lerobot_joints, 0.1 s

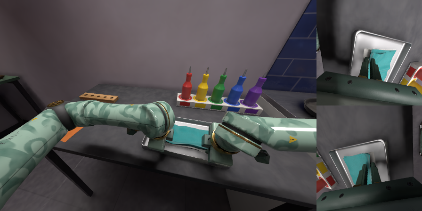R joints 115 37 -98 130 -145 105 155, 491 -122 879, 43 -3 -90, -90 6 -43, 11. L joints 98 25 -81 122 104 -123 42, 499 57 877, 42 -2 -91, 90 -5 42, 7. Torso joints 184. Base. Camera 226 17 1234, 81 16 -57, 20 -98 0
{"right_j1.pos": 114.6, "right_j2.pos": 36.5, "right_j3.pos": -97.6, "right_j4.pos": 129.5, "right_j5.pos": -144.6, "right_j6.pos": 105.0, "right_j7.pos": 155.2, "right_grip.pos": 10, "left_j1.pos": 98.3, "left_j2.pos": 25.2, "left_j3.pos": -81.2, "left_j4.pos": 122.0, "left_j5.pos": 104.0, "left_j6.pos": -122.7, "left_j7.pos": 41.8, "left_grip.pos": 6, "t1.pos": 184.1, "forward.pos": 0.0, "left.pos": 0.0, "turn_left.pos": 0.0}

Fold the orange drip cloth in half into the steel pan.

{"right_j1.pos": 115.0, "right_j2.pos": 36.0, "right_j3.pos": -97.8, "right_j4.pos": 129.5, "right_j5.pos": -144.6, "right_j6.pos": 105.6, "right_j7.pos": 155.1, "right_grip.pos": 15, "left_j1.pos": 98.6, "left_j2.pos": 25.2, "left_j3.pos": -80.9, "left_j4.pos": 122.1, "left_j5.pos": 104.4, "left_j6.pos": -122.7, "left_j7.pos": 41.3, "left_grip.pos": 15, "t1.pos": 184.1, "forward.pos": -0.1, "left.pos": -0.1, "turn_left.pos": 0.0}
